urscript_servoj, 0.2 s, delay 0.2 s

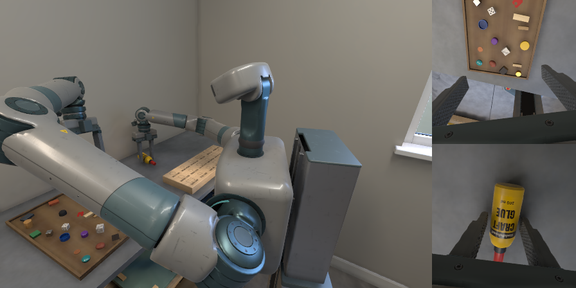R joints 75 58 -64 77 -96 100 48, 650 -503 23, -1 8 -100, -51 -86 -7, 56. L joints 118 3 -102 71 124 -104 64, 581 -16 239, -17 19 -97, -5 -98 -18, 128. Torso joints 621. Base. Camera 43 518 614, 18 -90 -40, -98 -21 2
servoj([1.3113, 1.0041, -1.1115, 1.3410, -1.6820, 1.7468, 0.8389]) # right
rq_move(144) # right
servoj([2.0661, 0.0554, -1.7807, 1.2395, 2.1703, -1.8161, 1.1083]) # left
rq_move(0) # left
set_torso([0.621])
set_base([0.000, 0.000, 0.0000])

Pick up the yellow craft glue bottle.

servoj([1.3091, 1.0030, -1.1118, 1.3382, -1.6839, 1.7427, 0.8367]) # right
